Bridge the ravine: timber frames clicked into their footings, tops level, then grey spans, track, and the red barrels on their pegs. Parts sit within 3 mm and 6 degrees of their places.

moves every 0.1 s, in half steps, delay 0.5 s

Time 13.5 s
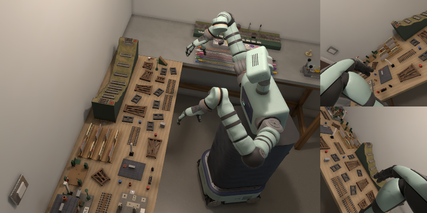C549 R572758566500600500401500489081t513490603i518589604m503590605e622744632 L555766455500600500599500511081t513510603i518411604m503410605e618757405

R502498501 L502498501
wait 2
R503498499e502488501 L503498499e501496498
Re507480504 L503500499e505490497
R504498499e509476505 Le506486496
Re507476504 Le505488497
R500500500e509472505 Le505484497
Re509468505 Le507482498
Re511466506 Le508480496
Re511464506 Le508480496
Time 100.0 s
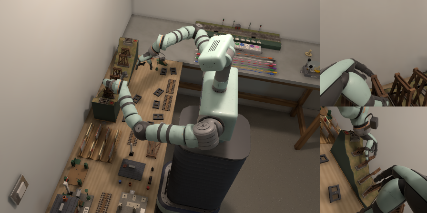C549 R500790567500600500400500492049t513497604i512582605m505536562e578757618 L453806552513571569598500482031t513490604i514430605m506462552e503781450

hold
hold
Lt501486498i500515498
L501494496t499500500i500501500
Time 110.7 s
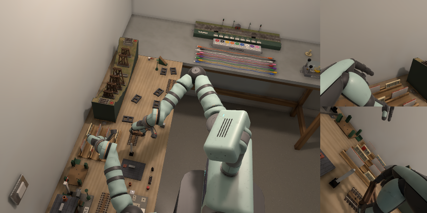C549 R496816469502600509402500519031t512509605i513569605m506537553e567747512 L449794449512571569598500482050t513504604i513418606m505464562e496775346

B505464501
B506456500
B508449500
B509443501
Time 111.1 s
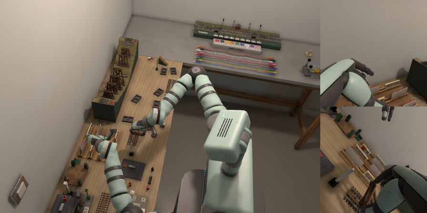C549 R496815470502599510402500519031t512509605i513569605m506537553e567747513 L449794450512571570598500482050t513504604i513418606m505464562e496775347

B509439501
B509436501
B510433501
B510432501
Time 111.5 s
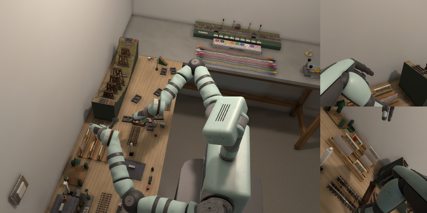C549 R496816488502600510402500519031t513509605i513569605m506537553e568747528 L450794468512571570598500482050t513504604i513418606m505464562e497775363

B509433501
B509435501
B509438501
B509443500
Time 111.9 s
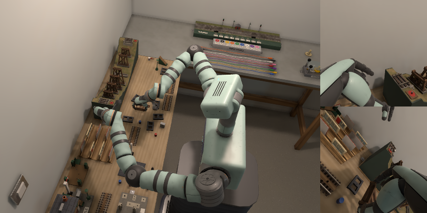C549 R497816516502600509402500518031t513509605i513569605m506537553e568747555 L451794495512571570599500483050t513504604i513418606m505464562e498775389

B508449500
B506455501
B505463501
B504471500
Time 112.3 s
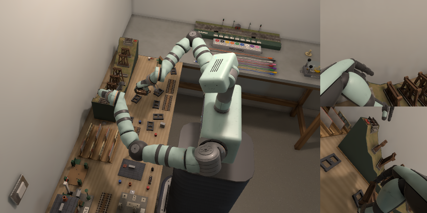C549 R498816545502600509402500518031t513509605i513569605m506537553e569747585 L452794525512571569599500483050t513504604i513418606m505464562e500775418

B503480500
B502490500
hold
hold
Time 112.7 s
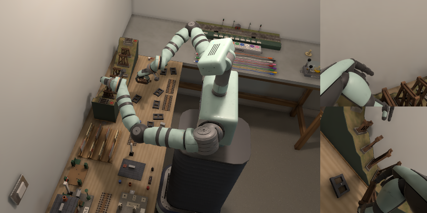C549 R499816567502600509402500518031t513509605i513569605m506537553e569747608 L452795546512571569599500483050t513504604i513418606m505464562e500776441

hold
hold
hold
hold
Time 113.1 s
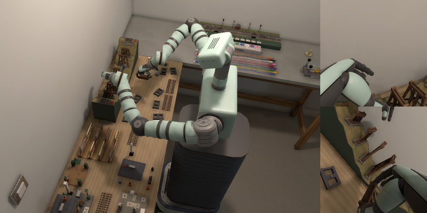C549 R499816575502600509402500518031t513509605i513569605m506537553e569747617 L453794554512571569599500483050t513504604i513418606m505464562e501776450

hold
hold
hold
hold
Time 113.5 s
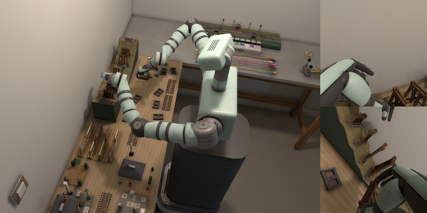C549 R499816574502600510402500518031t513509605i513569605m506537553e570747617 L453794553512571570599500483050t513504604i513418606m505464562e501775451

R500478500
R493458502498500499500
R474440508494500500500
R451428515489500501500
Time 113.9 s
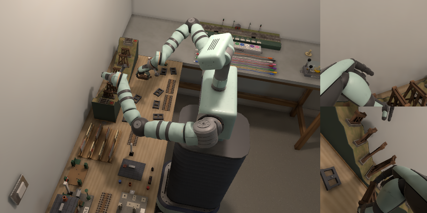C549 R499816574502600509402500518031t513509605i513569605m506537553e570747617 L453794553512571570599500483050t513504604i513418606m505464562e501775451

R426428524482500502500
R409436532476502502500
R399450542472502503500
R396462545466500506500
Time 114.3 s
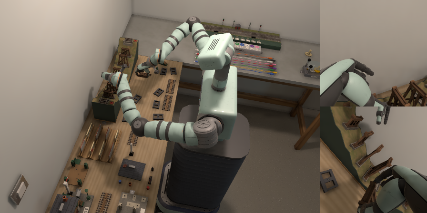C549 R497810575502600508402501518031t513509605i513569605m506537553e570745617 L453794553512571570599500483050t513504604i513418606m505464562e501775451

R400476546464502507500
R410486548464502507500
R423498548461502508500
R439510549456502511500
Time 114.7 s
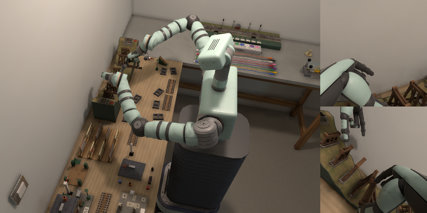C549 R480796580502600493402503518031t513509605i513569605m506537553e568741616 L453794553512571570599500483050t513504604i513418606m505464562e501775451

R473528550453502514500
R505544548452502516500
R540550537459502516500
R562546523468502512500
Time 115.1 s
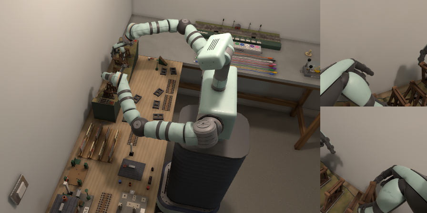C549 R458791590498594465402505518031t513509605i513569605m506537553e557746612 L453794553512571570599500483050t513504604i513418606m505464562e501775451

R554534510483502507500e546552514
R532522500492500504500e525542502
R514510496e507524498
R504502495
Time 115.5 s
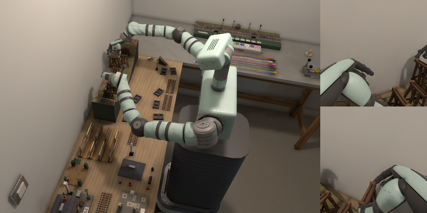C549 R454798600490576435402502517031t513509605i513569605m506537553e552760610 L453794553512571570599500483050t513504604i513418606m505464562e501775451

hold
hold
R505496497
hold
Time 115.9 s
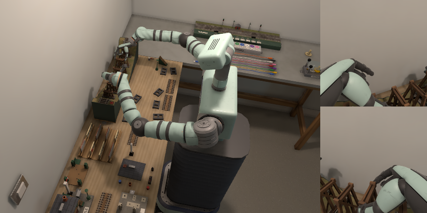C549 R463805602485567427402498518031t513509605i513569605m506537553e563770613 L453794553512571570599500483050t513504604i513418606m505464562e501775450

R503496497496500499500
R503498499492500499500
R503502499492500499500
R503508499494500498500e489522488
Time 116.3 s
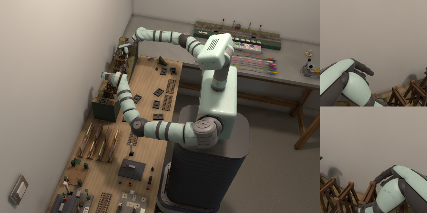C549 R463805602486567427402499518031t513509605i513569605m506537553e563771613 L453794553512571570599500483050t513504604i513418606m505464562e500776451

R503510497496500499500
R503510497498500499500
R503510497
R501506498
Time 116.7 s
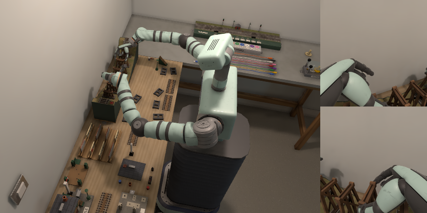C549 R463805602486564424402500518031t513509605i513569605m506537553e563772613 L453794553512571570599500483050t513504604i513418606m505464562e500776451

hold
R503502497
hold
hold
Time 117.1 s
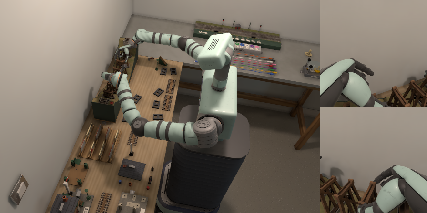C549 R463808602487562422402501518031t513509605i513569605m506537553e562776612 L453794553512571570599500483050t513504604i513418606m505464562e501775451

R503494497
R503486497
R503480497
R503478497
hold
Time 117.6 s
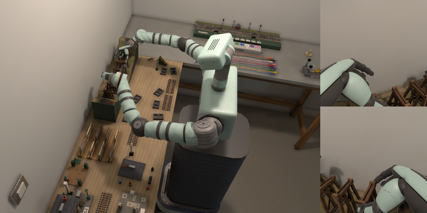C549 R463809602487562422402501518031t515509605i513569605m506537553e562776611 L453794553512571570599500483050t513504604i513418606m505464562e501775451

hold
hold
R499500497
R499506497499498502500
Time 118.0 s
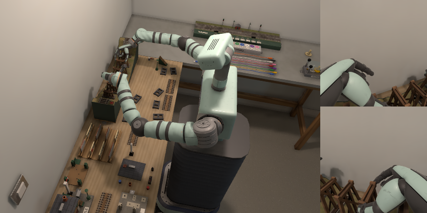C549 R463807603487562423402501518031t514509605i513569605m506537553e562775612 L453794553512571570599500483050t513504604i513418606m505464562e501775451

R499510496t500528494
R501510496
R503508497502500501500
R503504497
hold
